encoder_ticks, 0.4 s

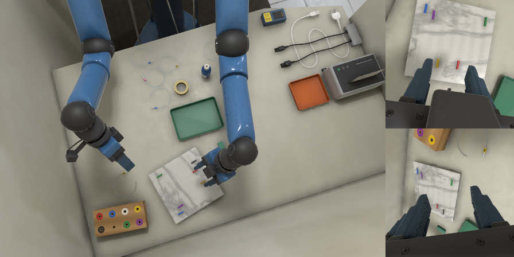R joints -1 34 97 14 -104 -125, 675 -156 192, 43 24 -87, -63 -61 -48, 62. L joints -3 49 55 26 -89 -58, 743 85 123, 22 -45 -86, -90 -43 0, 52. Torso joints 620. Base. Camera 749 57 1042, -17 1 -98, 10 100 -1
2040,2437,3152,2207,863,625,62,2017,2605,2678,2346,1036,1384,52,620,0,0,2048

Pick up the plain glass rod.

2040,2445,3157,2207,852,628,62,2017,2607,2689,2346,1025,1389,52,590,0,0,2048
